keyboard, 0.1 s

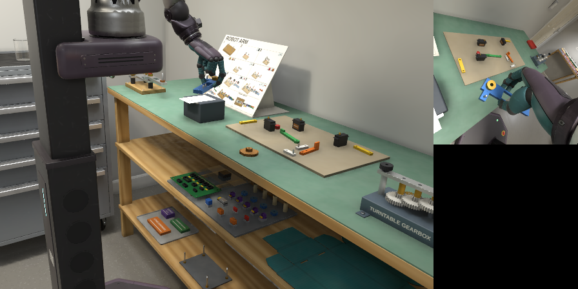R -10 272 1271, 0 100 2, 93 1 -37, 24, tips 15 26 124, 24 65 125, 6 66 125, -10 43 56, -22 41 51. Base. Camera 1301, 1 36 93, 100 -4 0

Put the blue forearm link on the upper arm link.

> a20 w13 q2 x15
